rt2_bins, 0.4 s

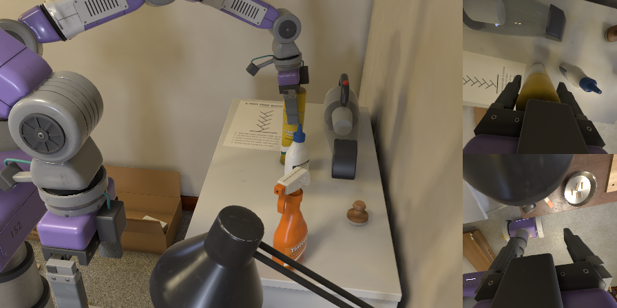R 382 -293 1133, 0 0 -100, 0 -100 0, 94. L 596 428 1006, 17 0 -98, 0 -100 0, 74. Camera 609 -669 1572, -13 83 -54, 99 16 0

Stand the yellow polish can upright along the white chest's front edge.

0 128 128 128 128 128 128 0 128 128 130 128 128 128 119
